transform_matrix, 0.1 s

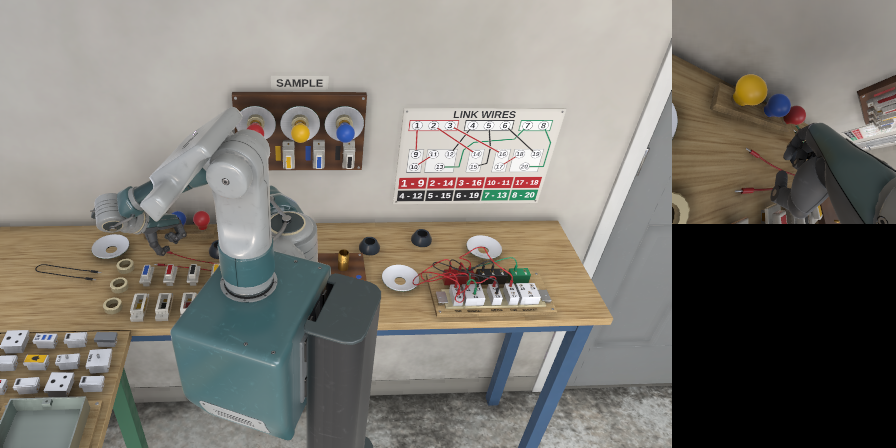R 505 -434 891, -32 -4 -95, -19 -98 10, 8, tips 18 31 106, 18 63 108, 6 44 74, -10 40 66, -21 39 59. Base. Camera -244 532 1916, 24 -74 -63, -94 -33 3
matrix: 0.930 -0.188 -0.316 0.505 -0.211 -0.977 -0.039 -0.434 -0.301 0.103 -0.948 0.891; gripper: 0.008; thumb: 0.018 0.031 0.106; index: 0.018 0.063 0.108; middle: 0.006 0.044 0.074; ring: -0.010 0.040 0.066; little: -0.021 0.039 0.059
base: 0.000 0.000 0.000

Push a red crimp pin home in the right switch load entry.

matrix: 0.939 -0.182 -0.293 0.506 -0.203 -0.978 -0.043 -0.435 -0.279 0.099 -0.955 0.890; thumb: 0.018 0.030 0.106; index: 0.018 0.064 0.108
